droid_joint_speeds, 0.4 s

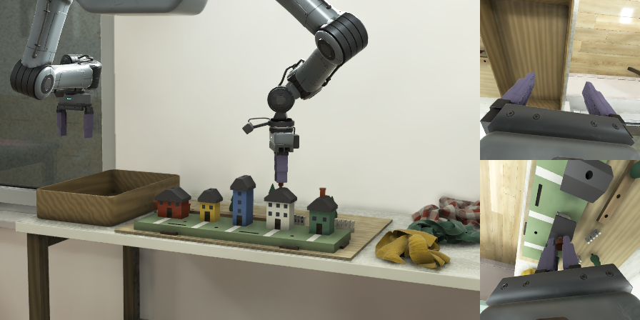R joints -19 53 -26 117 -62 -53 167, 196 -301 170, 0 -1 -100, 87 50 -1, 15. L joints -14 15 7 110 66 -108 -75, 300 420 239, 0 0 -100, 11 99 0, 94. Torso joints 703. Base. Camera -1725 -988 517, 91 38 -15, 39 -92 1

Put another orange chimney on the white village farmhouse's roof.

[0.00, -0.02, -0.03, -0.06, 0.09, 0.00, -0.10, 0.68, 0.00, 0.00, 0.00, 0.00, 0.00, 0.00, 0.00, 0.00, 0.000, 0.000, 0.000, 0.000]
